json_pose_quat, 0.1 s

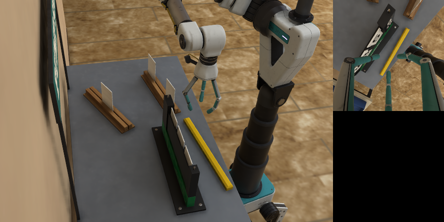R 379 41 253, 1 0 -100, -100 6 -1, 61, tips 0 -37 200, 32 18 199, -32 19 199. Base. Camera 956 919 1174, -33 -66 -68, -91 40 5
{"arm": {"position": [0.379, 0.041, 0.253], "rotation": [0.003, -0.684, 0.730, -0.005], "gripper": 0.061, "thumb": [0.000, -0.037, 0.200], "index": [0.032, 0.018, 0.199], "middle": [-0.032, 0.019, 0.199]}, "base": [0.000, 0.000, 0.000]}

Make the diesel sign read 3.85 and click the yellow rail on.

{"arm": {"position": [0.335, 0.062, 0.215], "rotation": [0.000, -0.695, 0.719, 0.001], "gripper": 0.062, "index": [0.033, 0.018, 0.199], "middle": [-0.033, 0.019, 0.199]}}
